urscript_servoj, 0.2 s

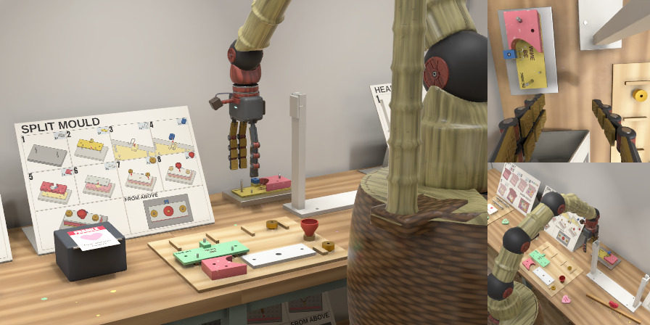R joints 2 36 28 72 0 43 94, 705 -26 119, 1 0 -100, -99 12 -1, 72. Torso joints 262. Camera -741 958 604, 80 -54 -26, -56 -83 -1
servoj([0.0418, 0.6350, 0.4887, 1.2594, 0.0058, 0.7469, 1.6471])
rq_move(116)
set_torso([0.262])

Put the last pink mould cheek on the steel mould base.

servoj([-0.0208, 0.5439, 0.5334, 1.3631, 0.0141, 0.6966, 1.7102])
